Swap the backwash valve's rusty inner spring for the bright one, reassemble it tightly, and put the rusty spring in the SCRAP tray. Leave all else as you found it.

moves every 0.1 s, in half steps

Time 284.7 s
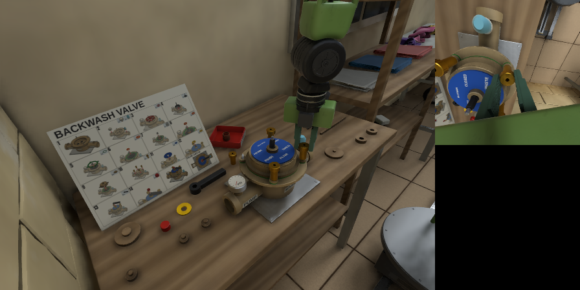C535 R550599378500600500584500446026e573423380

R501498502500582500500
R501498502500582500500
R501498502500578500500
R501498502500552500500
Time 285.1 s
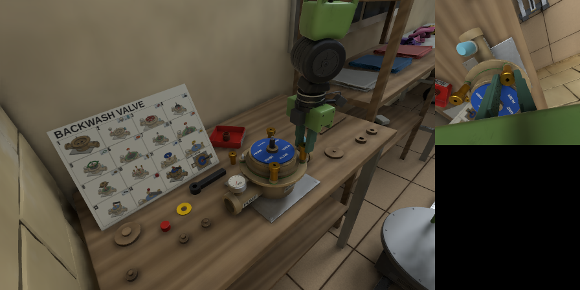C535 R550599378500600500538500407026e573423380

hold
hold
hold
R501498502500466500510
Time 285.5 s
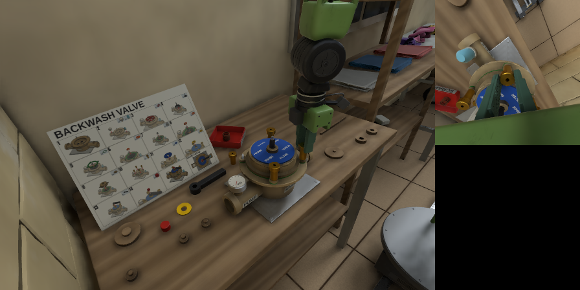C535 R550599378500600500529500404026e573423380

R501498502500430500508
R501498502500418500500
R500500500500418500500
R499500498500418500500
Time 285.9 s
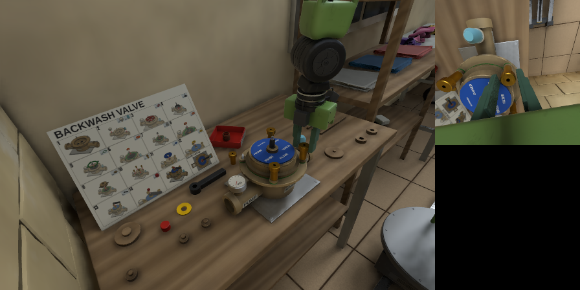C535 R550599378500600500576500435034e573423380

R500500500500418500500
R500500500500418500500
R500500500500418500500
R500500500500420500500
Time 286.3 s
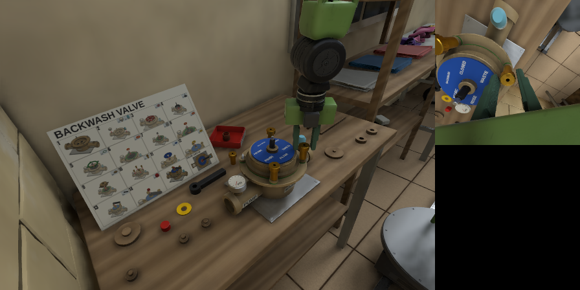C535 R550599378500600500600500492034e573423380

R500500500500422500500
R500500500500422500500
R500500500500420500500
R500500500500420500500
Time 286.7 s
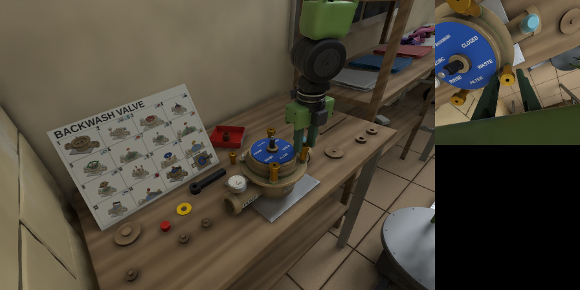C535 R550599378500600500587500549034e573423380

R500500500500422500500
R500500500500422500500
R500500500500422500500
R500500500500422500500
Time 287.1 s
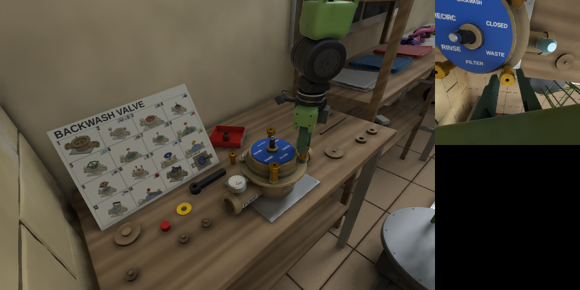C535 R550599378500600500544500590034e573423380

R500500500500422500500
R500500500500420500500
R500500500500420500500
R500500500500422500500
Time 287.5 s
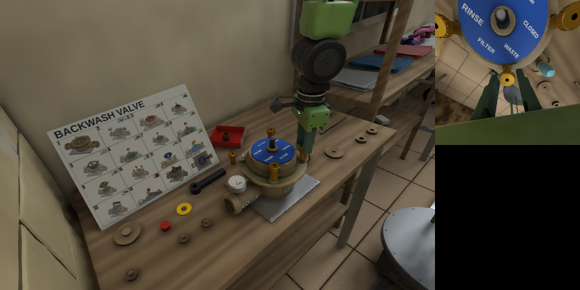C535 R550599378500600500486500599034e573423380

R500500500500422500500
R500500500500422500500
R500500500500422500500
R500500500500420500500
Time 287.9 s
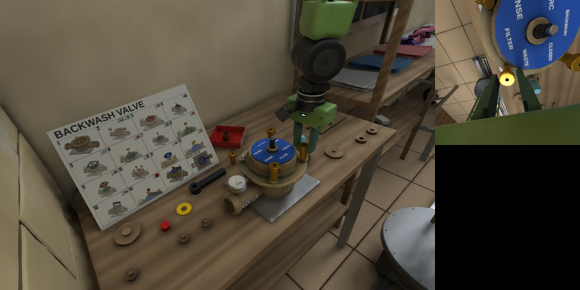C535 R550599378500600500433500574034e573423380

R500500500500420500500
R500500500500420500500
R500500500500418500500
R500500500500418500500
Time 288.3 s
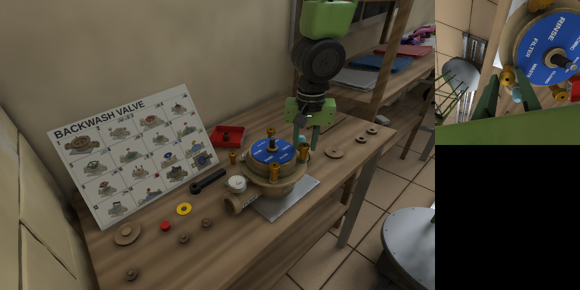C535 R550599378500600500402500522034e573423380

R500500500500418500500
R500500500500418500500
R500500500500418500500
R500500500500430500479
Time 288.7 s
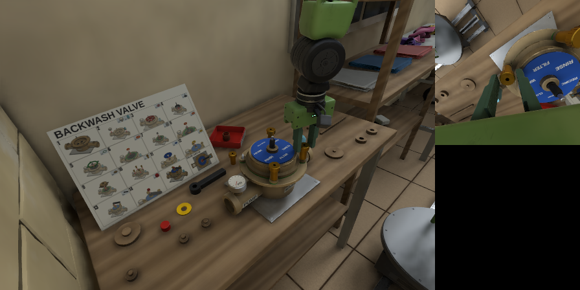C535 R550599378500600500408500461034e573423380

R500500500500488500500
R500500500500548500500
R500500500500576500500
R500500500500582500500
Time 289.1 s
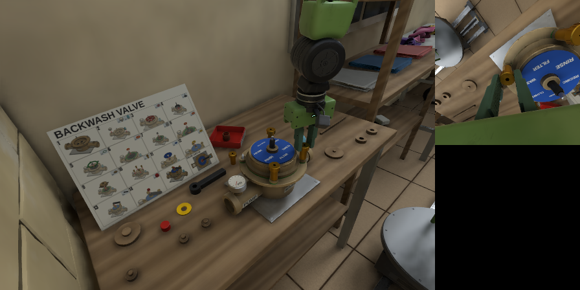C535 R550599378500600500402500479026e573423380

R500500500500584500500
R500500500500582500500
R500500500500582500500
R500500500500582500500
